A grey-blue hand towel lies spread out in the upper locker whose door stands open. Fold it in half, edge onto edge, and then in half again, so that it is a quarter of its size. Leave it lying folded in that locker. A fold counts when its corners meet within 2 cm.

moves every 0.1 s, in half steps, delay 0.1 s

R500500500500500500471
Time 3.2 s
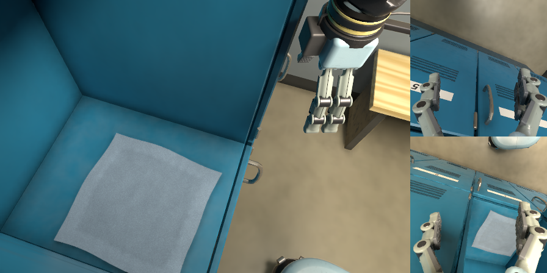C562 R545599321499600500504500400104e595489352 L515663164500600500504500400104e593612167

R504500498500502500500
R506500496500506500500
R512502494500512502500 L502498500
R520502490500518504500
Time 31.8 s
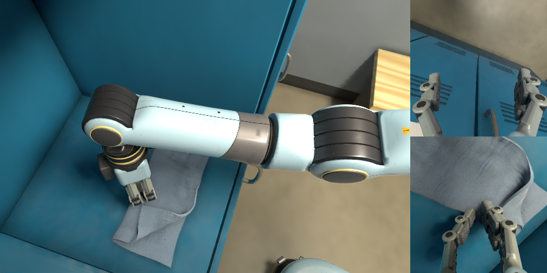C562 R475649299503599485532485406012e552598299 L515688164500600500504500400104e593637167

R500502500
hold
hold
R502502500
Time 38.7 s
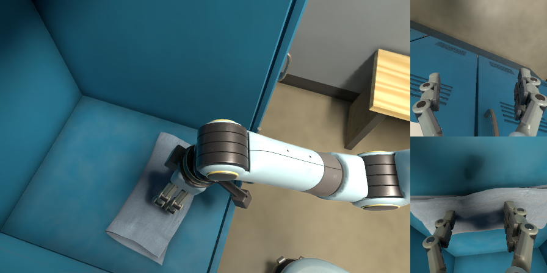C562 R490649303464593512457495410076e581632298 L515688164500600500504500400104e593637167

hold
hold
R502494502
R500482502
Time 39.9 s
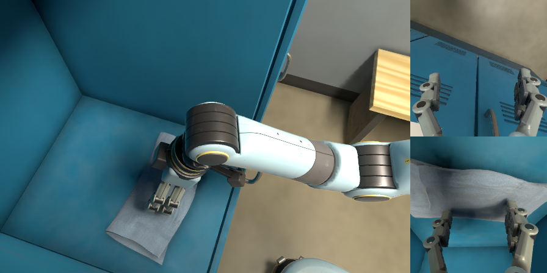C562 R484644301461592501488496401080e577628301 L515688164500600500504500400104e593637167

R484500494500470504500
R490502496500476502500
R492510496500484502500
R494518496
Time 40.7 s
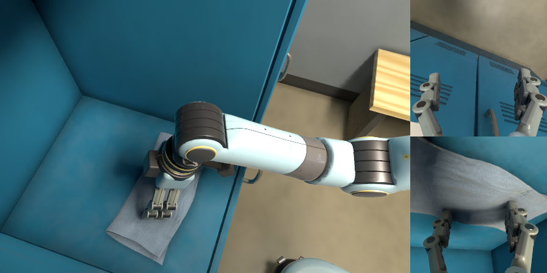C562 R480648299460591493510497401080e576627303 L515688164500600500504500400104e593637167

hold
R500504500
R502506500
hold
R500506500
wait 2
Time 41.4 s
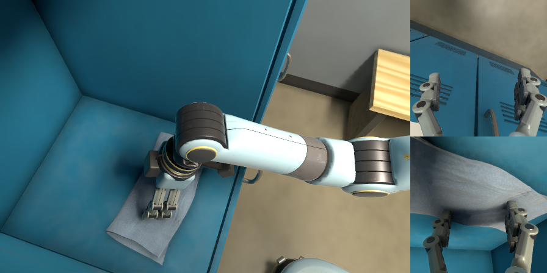C562 R480648299460591493510497401080e576627303 L515688164500600500504500400104e593637167

R502506502500504498500
R504506502500510498500
R506506504502518500500
R508504506502526500500
R510506508500534500500
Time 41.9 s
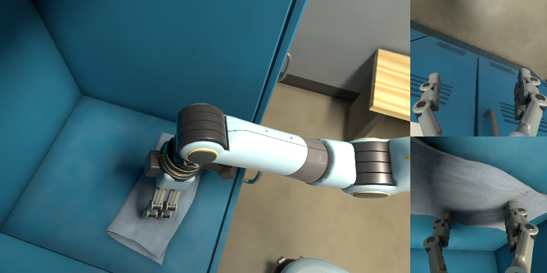C562 R481648300460591495504496400080e577628302 L515688164500600500504500400104e593637167

R512506508500538500500
R512504508500538500500
R512506508500538498500
R512506510502538498500
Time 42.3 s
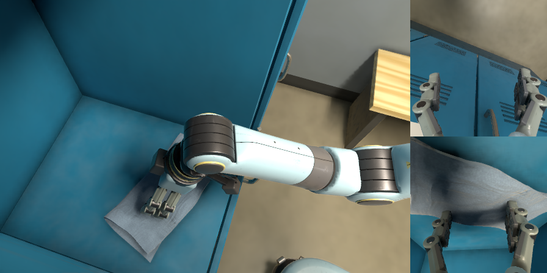C562 R483648301459591504479495402080e578630300 L515688164500600500504500400104e593637167

R512504510502538500500
R512504510500538500500
R512506508500540498500
R512506510502540498500
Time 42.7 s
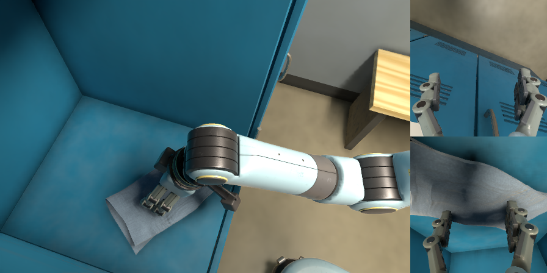C562 R485648303461591514454494412080e579631296 L515688164500600500504500400104e593637167

R512504508502538500500
R512504508500538500500
R512506510500538498500
R512504510500538498500
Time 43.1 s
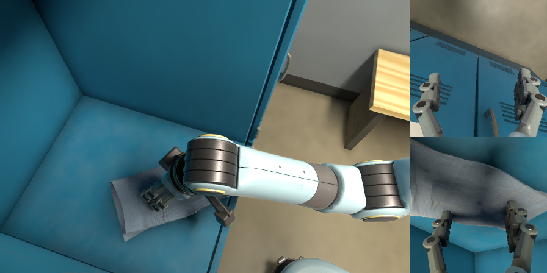C562 R487648305466591523432493427080e578631293 L515688164500600500504500400104e593637167

R512504510502538498500
R512504510502540500500
R512504510500540500500
R512504510500538500500
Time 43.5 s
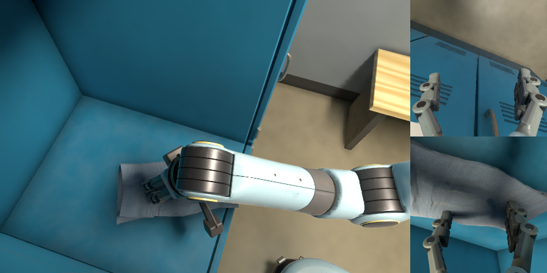C562 R489648307474591531415493449080e577629290 L515688164500600500504500400104e593637167

R512504510500538498500
R510504508500536498500
R510504508500532498500
R508504506502522498500
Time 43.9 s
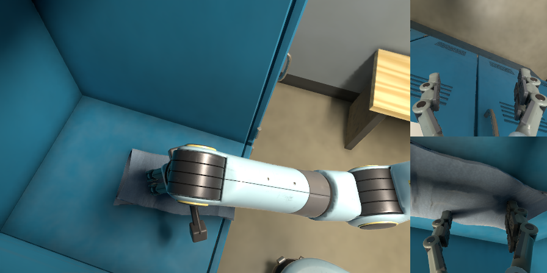C562 R491649308482592536404492473080e574628290 L515688164500600500504500400104e593637167

R506504504502514500500
R504504502500508500500
hold
R502504502500502498500
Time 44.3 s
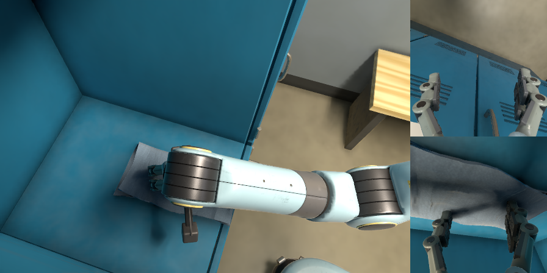C562 R492649309486592538402492484080e574627289 L515688164500600500504500400104e593637167

hold
R502502502
R502492502
R500484502
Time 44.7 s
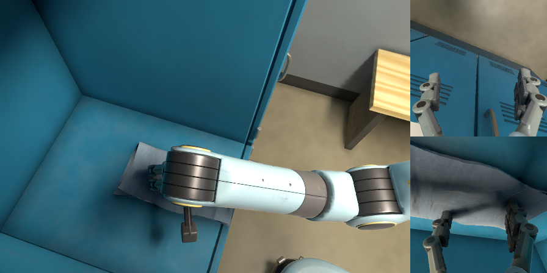C562 R492649309487592538402492484080e573627289 L515688164500600500504500400104e593637167

R492476502496504502500
R482474504492508504500
R468482507486514506500
R458490509480520506500
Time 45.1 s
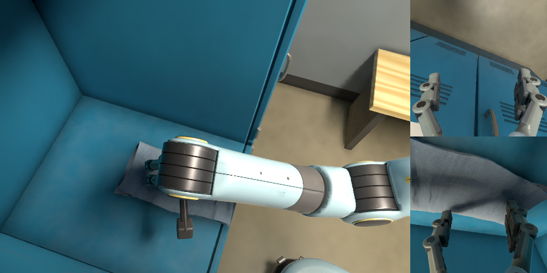C562 R490644310487593535401490487080e571624291 L515688164500600500504500400104e593637167

R458492509478524502500
R464492509476524498500
R470492505476522496500
R474490505474522493500
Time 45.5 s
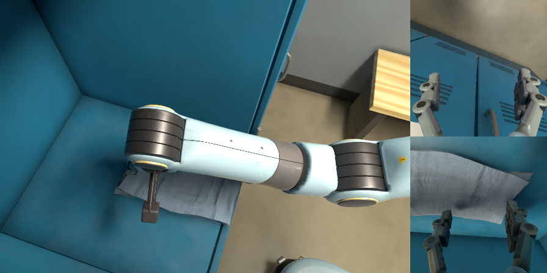C562 R482643311490597522401489505080e562615296 L514688164500600500504500400104e593637167

R470492501474522491500
R466492501476522492500
R468494499478518492500
R474496497480516494500
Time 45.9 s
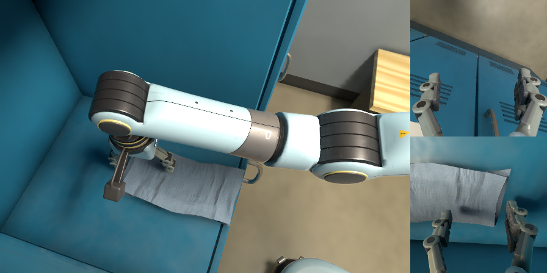C562 R475642312499600505402498522080e553600301 L515688164500600500504500400104e593637167

R482502498486510498500
R490508500
R496508500
hold
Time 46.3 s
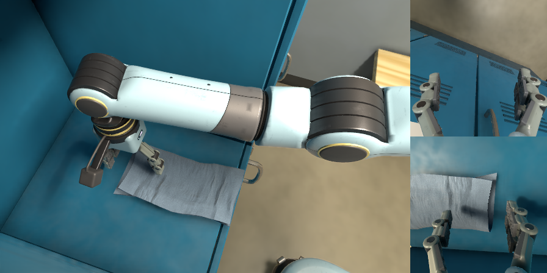C562 R471643312503600494404504529080e548586303 L515688164500600500504500400104e593637167

hold
R500500500500502500500
hold
hold
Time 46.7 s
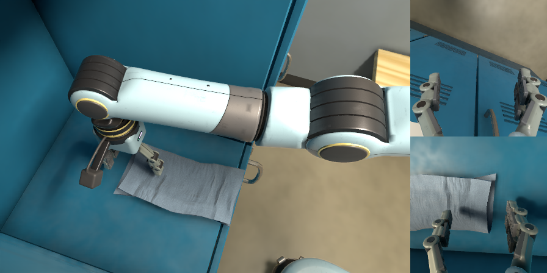C562 R470643312502600494405504530080e548586302 L515688164500600500504500400104e593637167

R500506500498500500471
R500516500496502500500
R500522500496502500500
R500524500496502502500
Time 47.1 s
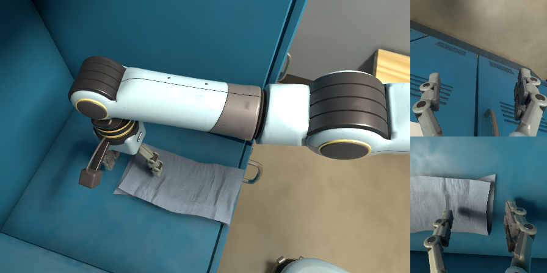C562 R470645312502600493405505530073e547584303 L515688164500600500504500400104e593637167

R500520500
R502518500
hold
hold
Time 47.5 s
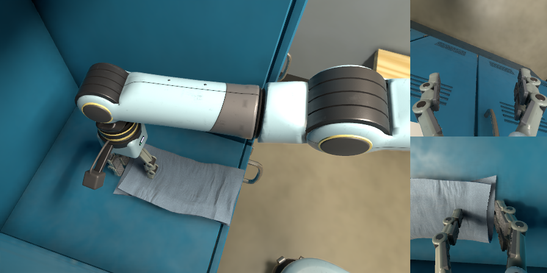C562 R470649312502600491405504531050e547582303 L515688164500600500504500400104e593637167

hold
R502504500500500500490
R502504500500500500490
R502502500498500498490
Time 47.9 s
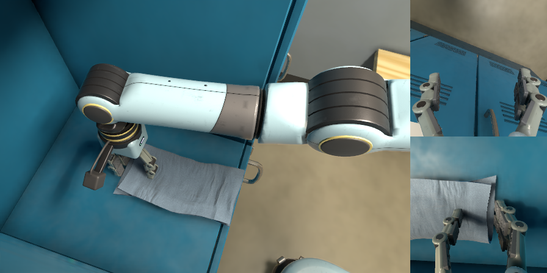C562 R470650312501600491405504531048e547583303 L515688164500600500504500400104e593637167

R502502500498500498490
R502502500500500500490
R502502500500500500490
R502504500500500500490
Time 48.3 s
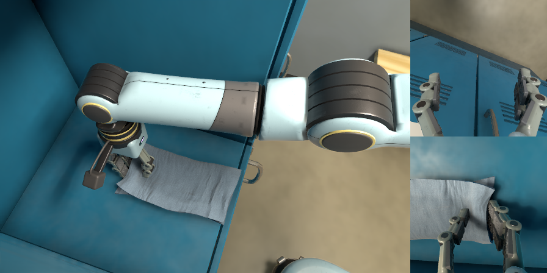C562 R470650312502600491405504531031e546580303 L515688164500600500504500400104e593637167

R502502500500500500490
R500502500500500500490
R500502500500500500492
R500502500500500500494
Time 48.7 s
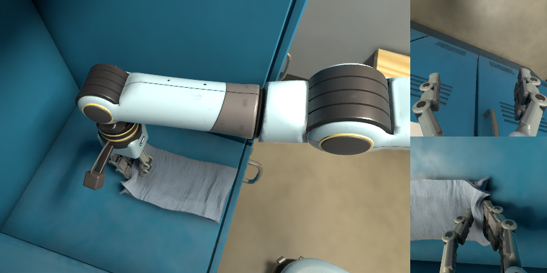C562 R470650312502600491405505531012e547581303 L515688164500600500504500400104e593637167

R502502500500500500495
R500500500500500500495
hold
hold
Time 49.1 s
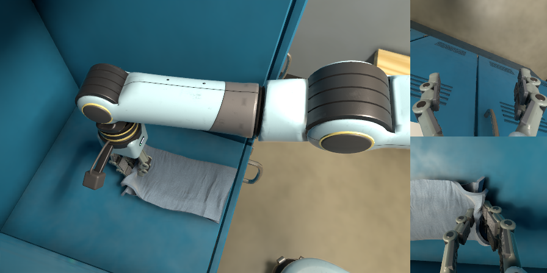C562 R470650312502600491405505531008e546580303 L515688164500600500504500400104e593637167

hold
hold
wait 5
R498500502502498502500e508522498
R496498502506498504500
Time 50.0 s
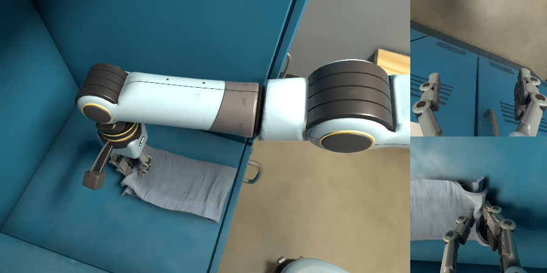C562 R470650312502600491405505531008e546580303 L515688164500600500504500400104e593637167

R496496502512496508500
R494492500516496514500
R488492502516496520500
R480490504516496524500
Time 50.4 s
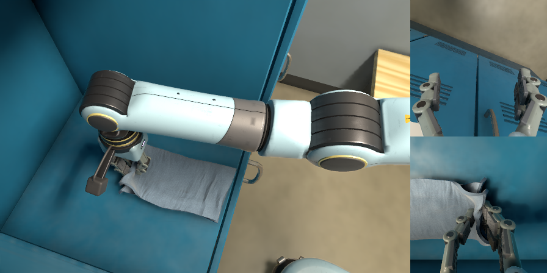C562 R469648312494600500404495529007e550593302 L514688164500600500504500400104e593637167

R474490507513498528500
R470492507509498528500
R472494509507500528500
R476494510508500524500
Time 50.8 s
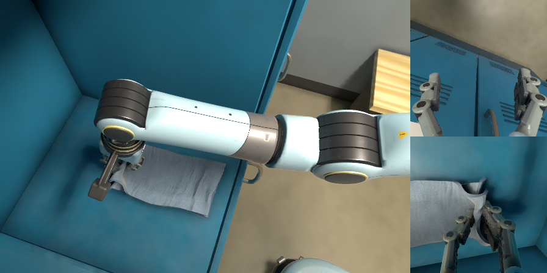C562 R463646313476597508407474526007e555603301 L515688164500600500504500400104e593637167

R482496506506500518500
R488496502504500512500
hold
hold
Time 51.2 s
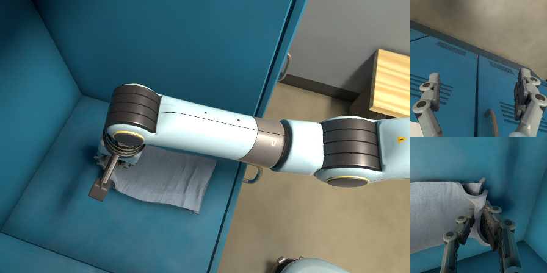C562 R460646314465593511410463525007e558608301 L515688164500600500504500400104e593637167

hold
hold
R504494500502500504500
R508490500502500510500
R518484496506502518500
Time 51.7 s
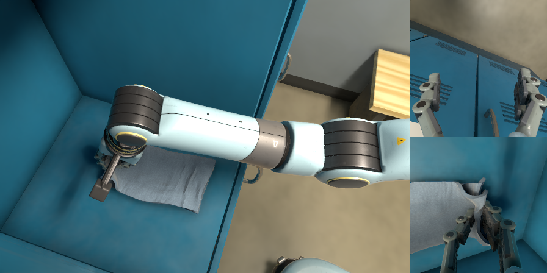C562 R460645314463592512411461525007e559609301 L514688164500600500504500400104e593637167

R526478495508504524500
R530478493509504528500
R530482495509502532500
R528486495509500534500
